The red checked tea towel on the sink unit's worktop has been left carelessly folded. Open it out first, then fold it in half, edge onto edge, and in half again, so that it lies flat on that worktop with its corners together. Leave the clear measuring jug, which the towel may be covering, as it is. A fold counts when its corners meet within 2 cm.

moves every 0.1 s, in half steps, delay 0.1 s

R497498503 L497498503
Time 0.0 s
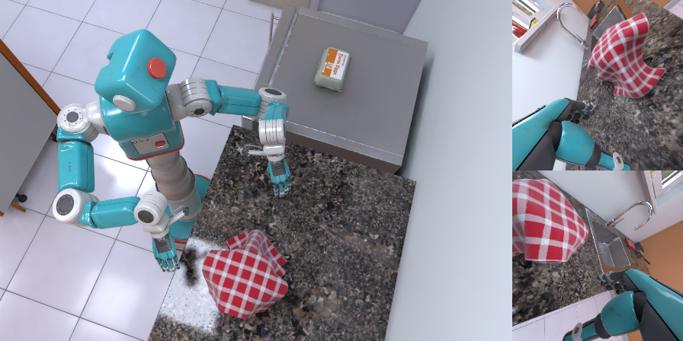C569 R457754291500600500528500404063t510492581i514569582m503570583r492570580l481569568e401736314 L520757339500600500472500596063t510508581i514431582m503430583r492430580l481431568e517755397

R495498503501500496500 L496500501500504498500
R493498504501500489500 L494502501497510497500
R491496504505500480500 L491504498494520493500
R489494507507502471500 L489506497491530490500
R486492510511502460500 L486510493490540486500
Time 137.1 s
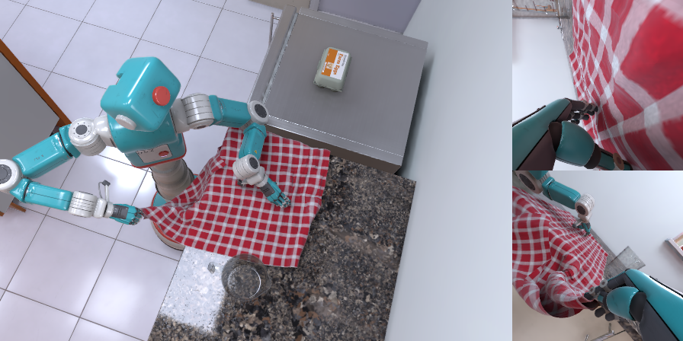C569 R424790323532594509593470477000t509540579i515532582m502530583r492528581l482530572e347753340 L527801343558578522463501593063t510508581i513434583m503430583r491430580l482432568e506786404

R487596501493506492500
R497596497491506493500
R509596496491504495500
R524592495494504496500 Li504507502
R534586493493504494500
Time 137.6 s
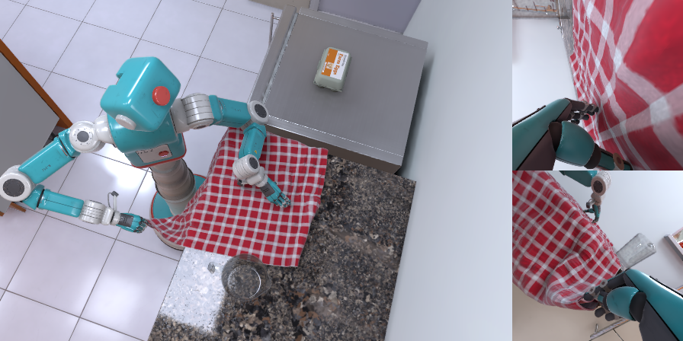C569 R424813322537593502590464476000t509540579i515532582m502530583r492528581l482530572e349760338 L527801343558578522463501593063t510508581i513435583m503430583r491430580l482432568e506786404

R539586491493504494500 Li504507501
R543584489492502497500
R541580490493502499500 Li504506501
R536568492495502498500 Li504505501
R526548494497502497500
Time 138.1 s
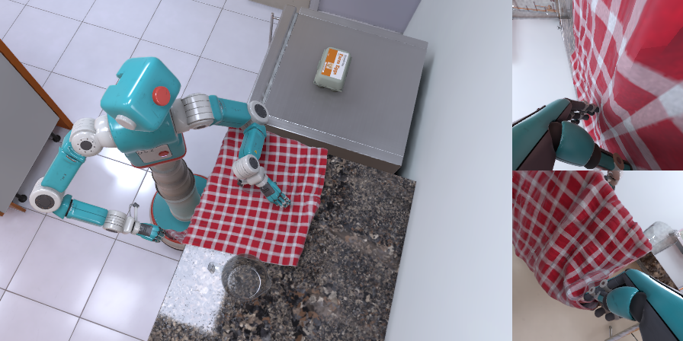C569 R435836319541591495588459476000t509540578i515531582m502530583r492528581l482530572e363783336 L527801343558578522463501593063t510508581i514435583m503430583r491430580l482432568e506786404

R516528496
R506512500
Li504506501
hold
Ri495480486
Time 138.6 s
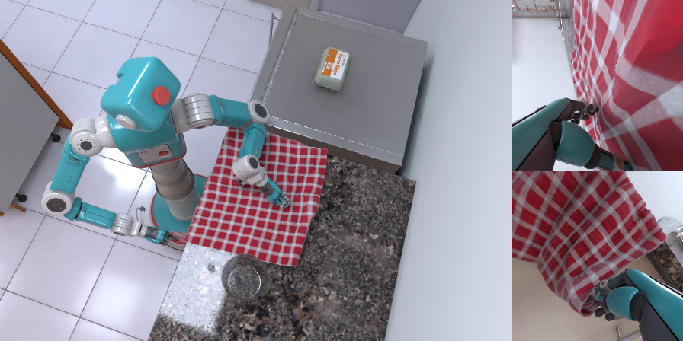C569 R437840318542591495588458476000t509540578i515530582m502530583r492528581l482530572e366785336 L527801343558578522463501593063t510508581i514435583m503430583r491430580l482432568e506786404

hold
hold
hold
Li503507501
hold
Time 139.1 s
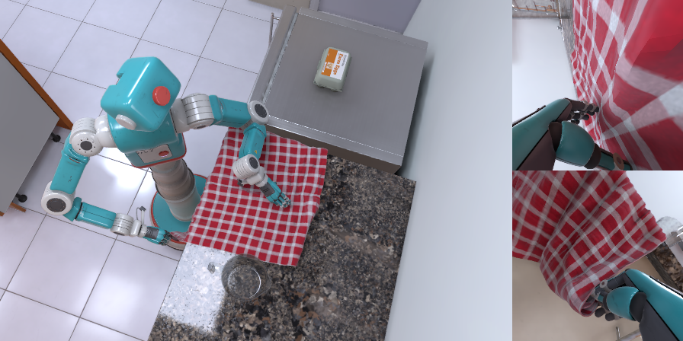C569 R437840318542591495588458476000t509541578i515530582m502530583r492528581l482530572e366785336 L527801343558578522463501593063t510508581i514435583m503430583r491430580l482432568e506786404

hold
Ri494480486
Rt506518486i496486491m502494495r499504501l498504501
Rt503498500i499501500m500508500r497517502l496514502
Rt501473505i500522502m500525501r499528501l498526500
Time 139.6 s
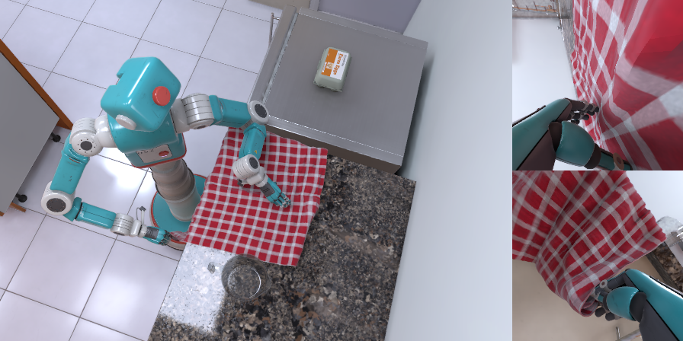C569 R437840318542591495588458476000t509541578i515531582m502531583r491533582l481534573e366785336 L527801343558578522463501593063t510508581i514435583m503430583r491430580l482432568e506786404

Rt501461504i500526501m500526500r501527499l500525499
Rt502455504i499528500m501524499r502517498
Rt502460497i497519498m503516498r502507498
Rt501481497i499507499m501506499r501503499l502504499
Rt500499500
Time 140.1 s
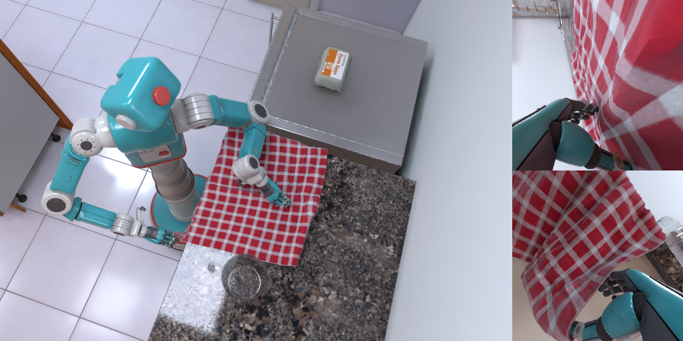C569 R437840318542591495588458476057t511494580i513561582m503561582r492559581l481559572e366785336 L527801343558578522463501593063t510508581i514435583m503430583r491430580l482432568e506786404

Rt499510503i500495501m500498501r500495500l501498500
Rt500525501i500487500m500494500l500495500
Rt499504501i500498500m500499500r500498500l500499500
Ri500503500m500501500r500500499l500499499
Rr500505500l500505499
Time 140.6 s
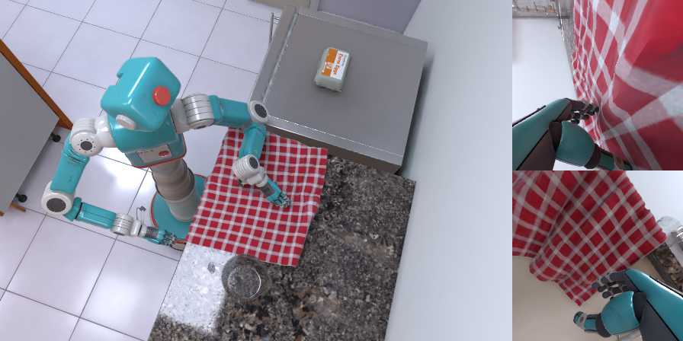C569 R437840318542591495588458476037t510509583i514554583m503557582r492556581l482555573e366785336 L527801343558578522463501593063t510508581i514435583m503430583r491430580l482432568e506786404

Rt500496499i500504500r500504500
hold
Rl499504499
hold
hold
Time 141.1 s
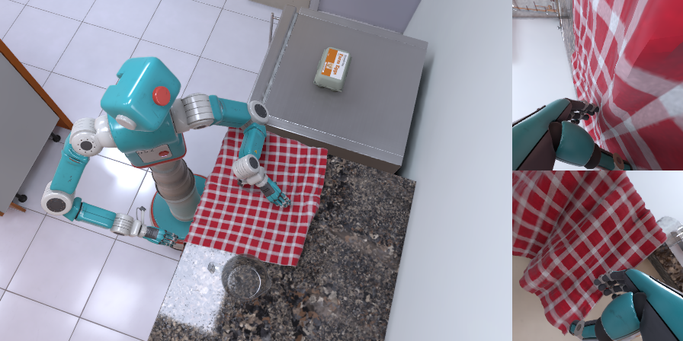C569 R437840318542591495588458476048t510502582i514560583m503560583r492560580l482560572e366785336 L527801343558578522463501593063t510508581i514435583m503430583r491430580l482432568e506786404

hold
hold
R492492501497500499500t500493500i500507500m500508500r500508500l500506497
R483480500495500498500t500490500i500508500m500510500r500510500l500508496
R470466501494502496500m500509500
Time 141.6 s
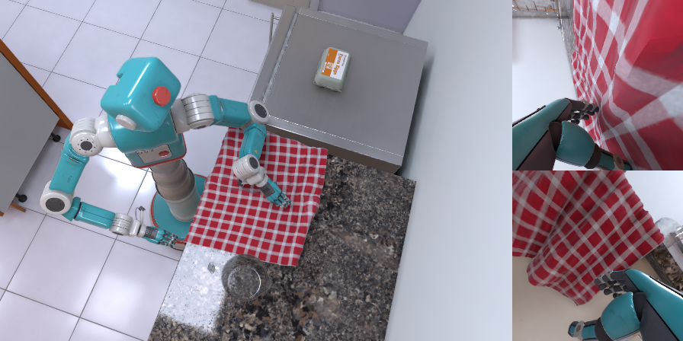C569 R436839318542590494587457476055t510499582i514563583m503563583r492564581l482563571e365785336 L527801343558579522463501593063t510508581i514435583m503430583r491430580l482432568e506786404

R461456500493502494500i500504499
R455450501493502492500
R457450500493500492500
R467462503493500494500
R477474503496500495500
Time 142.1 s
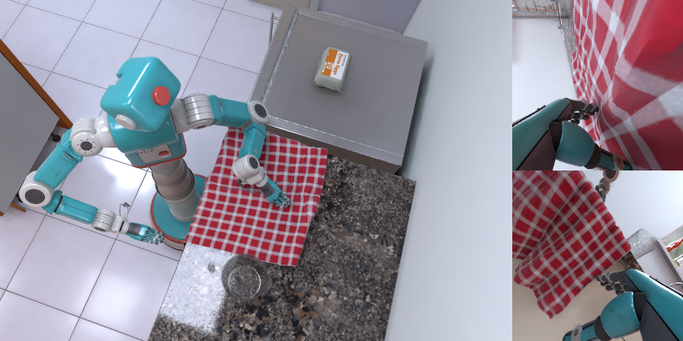C569 R425827317548587487584451479063t510492581i514568583m503570583r492570580l482568568e354775339 L527801343558578522463501593063t510508581i514435583m503430583r491430580l482432568e506786404

R490486502
hold
hold
hold
hold
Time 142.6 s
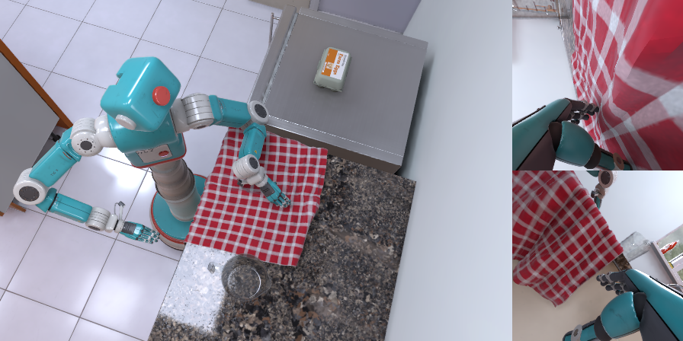C569 R424825317549586487584450479063t510492581i514568582m503570583r492570580l482568568e353773340 L527801343558578522463501593063t510508581i514435583m503430583r491430580l482432568e506786404

hold
R501500502
hold
hold
hold
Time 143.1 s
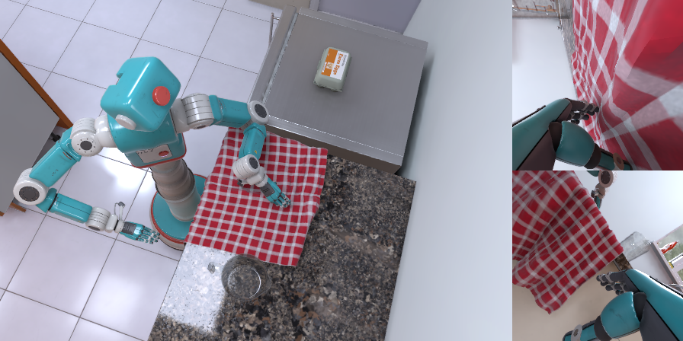C569 R424825317549586487584450479063t510492581i514568582m503570583r492570580l482568568e353773340 L527801343558578522463501593063t510508581i514435583m503430583r491430580l482432568e506786404

hold
hold
hold
hold
hold
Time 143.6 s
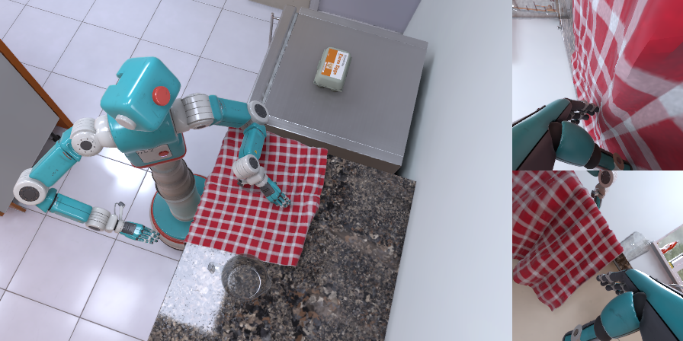C569 R424825317549586487584450479063t510492581i514568582m503570583r492570580l482568568e353773340 L527801343558578522463501593063t510508581i514435583m503430583r491430580l482432568e506786404

hold
hold
hold
hold
hold
hold
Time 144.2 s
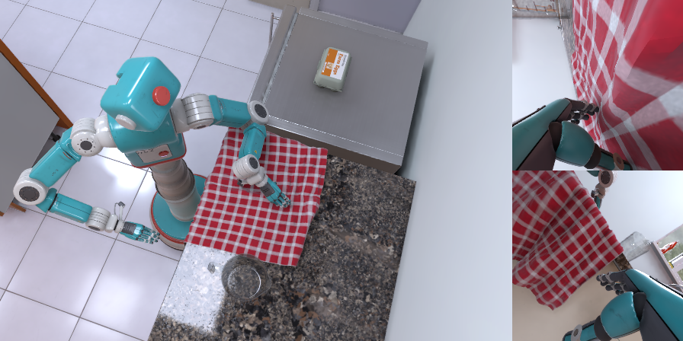C569 R424825317549586487584450479063t510492581i514568582m503570583r492570580l482568568e353773340 L527801343558578522463501593063t510508581i514435583m503430583r491430580l482432568e506786404

hold
L509504501
L523504497
L539504491
L552506485i502504501
